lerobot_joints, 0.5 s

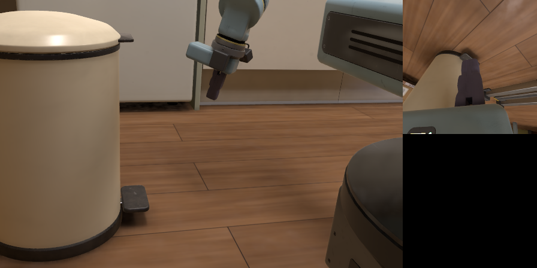R joints -12 72 15 98 -46 5 -86, 537 244 229, 9 24 -97, -55 -80 -24, 0. Torso joints 109. Camera -293 473 462, 91 -23 -36, -22 -97 6
{"j1.pos": -12.2, "j2.pos": 71.5, "j3.pos": 15.4, "j4.pos": 97.5, "j5.pos": -45.8, "j6.pos": 4.6, "j7.pos": -86.4, "grip.pos": 0, "t1.pos": 109.4}

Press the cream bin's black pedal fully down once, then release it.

{"j1.pos": -27.8, "j2.pos": 78.1, "j3.pos": 6.6, "j4.pos": 98.3, "j5.pos": -22.4, "j6.pos": -16.5, "j7.pos": -65.8, "grip.pos": 0, "t1.pos": 109.4}
